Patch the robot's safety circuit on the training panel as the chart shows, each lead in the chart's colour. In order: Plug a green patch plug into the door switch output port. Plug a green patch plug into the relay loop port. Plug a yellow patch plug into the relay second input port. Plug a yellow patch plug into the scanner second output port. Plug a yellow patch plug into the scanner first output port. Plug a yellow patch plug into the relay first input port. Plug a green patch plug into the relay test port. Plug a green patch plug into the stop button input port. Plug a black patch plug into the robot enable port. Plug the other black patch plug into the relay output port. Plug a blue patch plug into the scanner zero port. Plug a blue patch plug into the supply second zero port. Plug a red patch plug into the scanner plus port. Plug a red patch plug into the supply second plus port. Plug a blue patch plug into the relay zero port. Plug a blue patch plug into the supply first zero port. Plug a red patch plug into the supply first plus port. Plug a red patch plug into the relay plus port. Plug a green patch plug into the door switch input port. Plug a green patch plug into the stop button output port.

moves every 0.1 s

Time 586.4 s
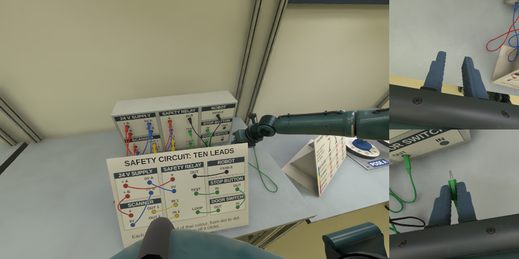C540 R548628373469585543595523522010e612543300 L382560283491590543598500521025e372546196 E488540

R477531526498503508500e470515526
R486525522499501505500
R493517516
R497510510
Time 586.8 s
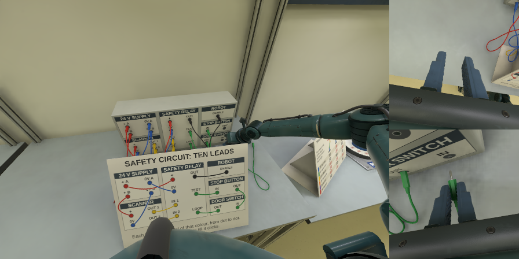C540 R543638381465584542593529520010e601550309 L382560283491590543598500521025e372546195 E488540

R499504505
hold
hold
hold
hold
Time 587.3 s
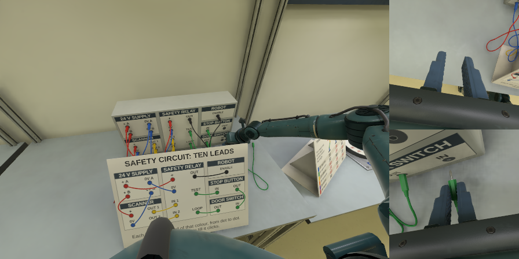C540 R542639381465584542593529520010e600551309 L382560283491590543598500521025e372546195 E488540

R500499501501501500500
R500499503
R500498505502501501500
R501498506502501501500
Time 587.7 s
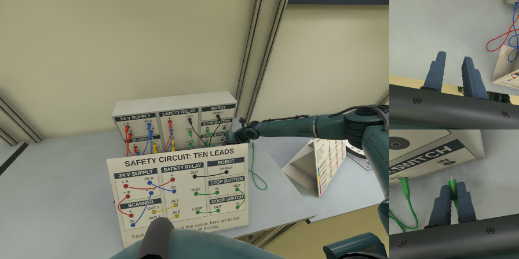C540 R542638383465582544593530520010e600551309 L382560283491590543598500521025e372546195 E488540

R500499506
R499500506
R498500505
R499500505
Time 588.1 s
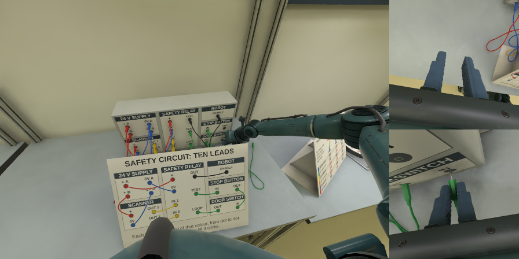C540 R542638385465582545594530519010e599551310 L382560283491590543598500521025e372546195 E488540

R499500506
R499499507
R499498509
R499498509
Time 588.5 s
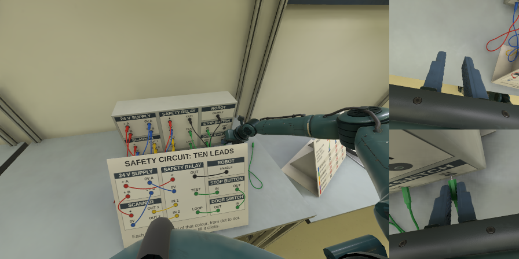C540 R542638387465583544594530520010e597553311 L382560283491590543598500521025e372546196 E488540

R499498510
R499497510
R498497511
R498497512
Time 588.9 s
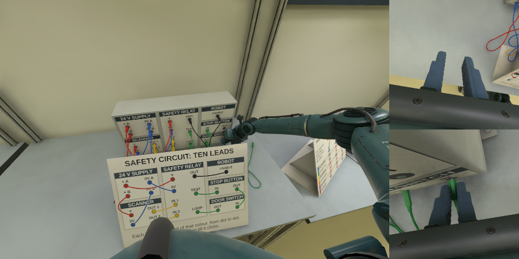C540 R541638389465583543594529520010e596554312 L382560283491590543598500521025e372546196 E488540

R498497512
R499497510
hold
hold
R500498506
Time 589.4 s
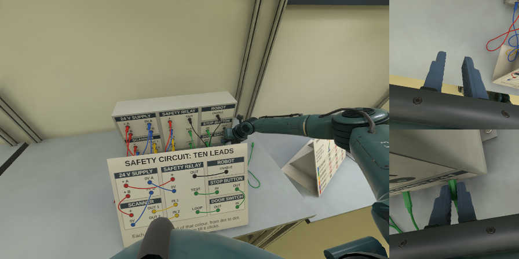C540 R541638389465583543594529520010e596554312 L382560283491590543598500521025e372546196 E488540

R500498501503501501512
hold
hold
R501500499500500500500
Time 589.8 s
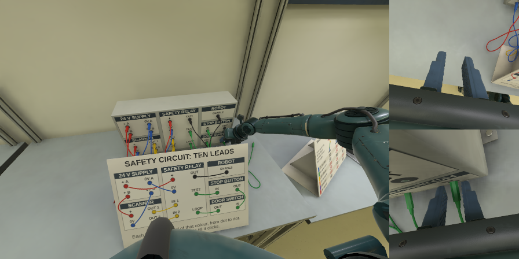C540 R541638389464582545593530520022e597553311 L382560283491590543598500521025e372546196 E488540

hold
hold
hold
R502497498
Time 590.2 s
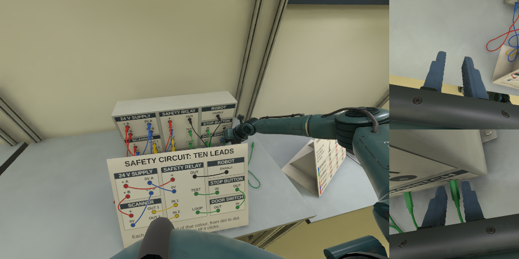C540 R542638388464582545593530520022e597553311 L382560283491590543598500521025e372546195 E488540

R503491496
R506483493e511485495
R510476488500500499500
R518471480500499497500
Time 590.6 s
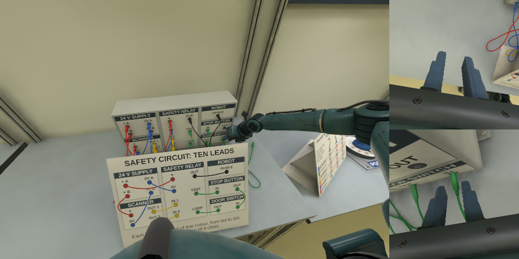C540 R545629384465582545594529520022e602547309 L382560283491590543598500521025e372546196 E488540

R524470472500499495500
R530472464500499493500
R535477461500499491500
R537484470501503491500
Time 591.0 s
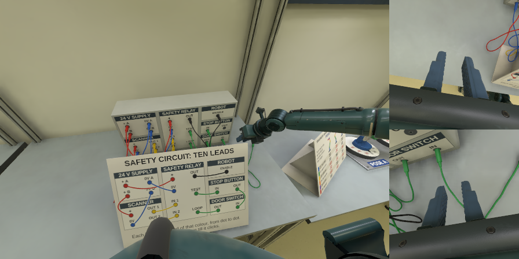C540 R558618369474585545596518521022e616540295 L382560283491590543598500521025e372546196 E488540

R538492484502509492500
R538502503503517492500
R538510519504524493500
R537516529504528493500
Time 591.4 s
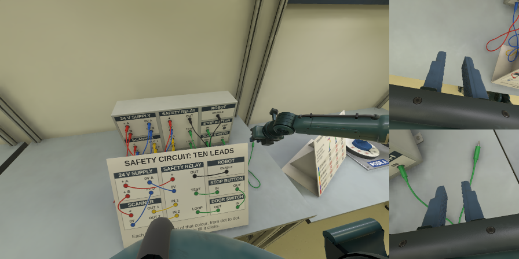C540 R575620372497585553599508493022e620541290 L382560283491590543598500521025e372546196 E488540

R534517532504529494500
R524517529504524495500
R514517522502518495500
R503516512501511496500
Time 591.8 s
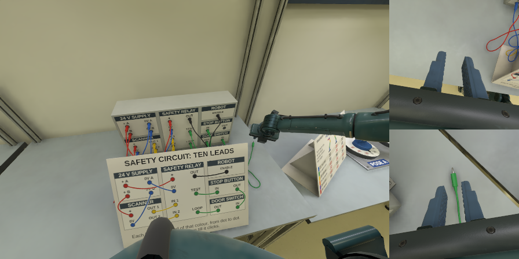C540 R584627383521582554593501462022e612545300 L382560283491590543598500521025e372546196 E488540

R496515505
R495513501
R497510500
R499506500
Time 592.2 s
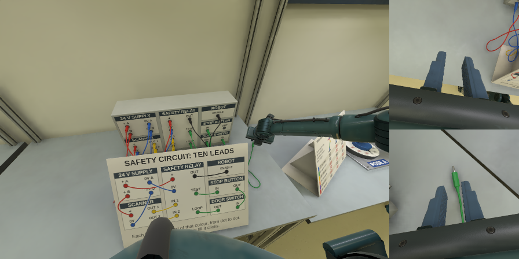C540 R582632384522581554592501461022e608548303 L382560283491590543598500521025e372546196 E488540

hold
R500500500
hold
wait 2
R501505503
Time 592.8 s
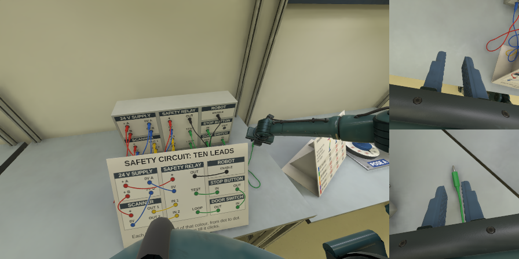C540 R582632384522581554592501461022e608548303 L382560283491590543598500521025e372546196 E488540

R503512506
R505520510
R506524513500500499500
R505523511
